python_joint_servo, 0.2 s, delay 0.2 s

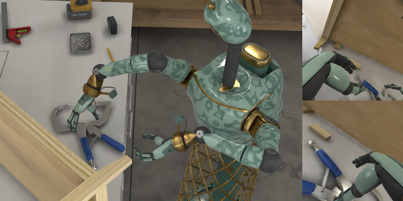R joints 140 -7 -49 100 -95 51 107, 451 -309 72, 4 17 -99, 99 -17 1, 81, tips 13 -10 103, 18 89 104, 3 89 106. L joints 122 37 78 119 63 40 -20, 427 -41 182, 14 -95 -29, -90 -25 36, 36, tips 12 -15 105, 18 -64 105, 4 -64 105. Torso joints 648. Camera 1119 679 1450, -49 -48 -73, -72 70 2
right.servo_j([2.438, -0.129, -0.849, 1.747, -1.664, 0.887, 1.866])
right.gripper.move(0.081)
right.move_thumb(0.013, -0.010, 0.103)
right.move_index(0.018, 0.089, 0.104)
right.move_middle(0.003, 0.089, 0.106)
left.servo_j([2.128, 0.650, 1.369, 2.069, 1.105, 0.701, -0.352])
left.gripper.move(0.036)
left.move_thumb(0.012, -0.015, 0.105)
left.move_index(0.018, -0.064, 0.105)
left.move_middle(0.004, -0.064, 0.105)
torso.move(0.648)

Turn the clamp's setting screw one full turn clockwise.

right.servo_j([2.446, -0.148, -0.841, 1.826, -1.617, 0.854, 1.862])
left.gripper.move(0.037)
left.move_index(0.018, -0.063, 0.106)
